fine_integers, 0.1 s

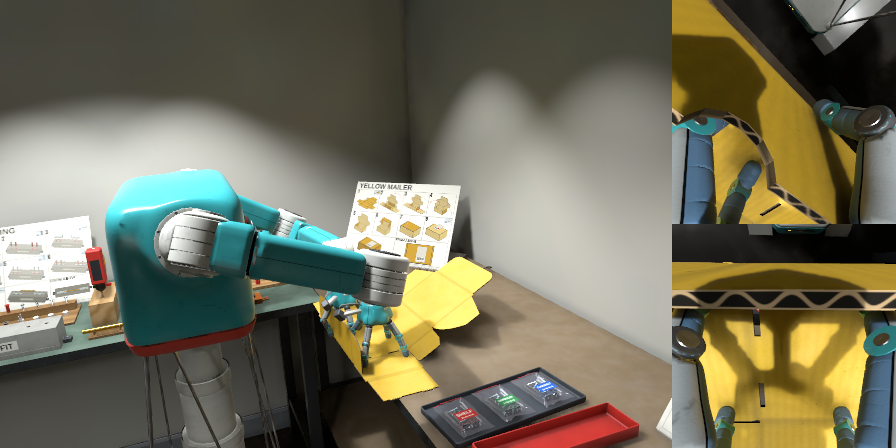R 411 -61 832, 0 0 -100, 69 72 0, 126, tips 0 -72 123, 73 0 123, 0 73 123, -73 0 123. L 370 67 834, 1 0 -100, -100 -3 -1, 60, tips 0 38 123, 36 0 122, 0 -36 122, -37 0 122. Base. Camera 27 -1158 1461, 26 93 -26, 95 -29 -8
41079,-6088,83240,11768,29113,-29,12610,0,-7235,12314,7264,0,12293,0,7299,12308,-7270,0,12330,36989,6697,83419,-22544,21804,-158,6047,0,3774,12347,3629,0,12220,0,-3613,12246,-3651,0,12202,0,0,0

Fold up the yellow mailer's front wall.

41740,-6331,84722,11670,29136,-95,11740,0,-6347,12608,6468,0,12690,0,6692,12511,-6486,0,12533,37181,6817,82211,-22619,21846,-1,5675,0,3303,12270,3729,0,12420,0,-3683,12271,-3751,0,12402,-2,2,-3
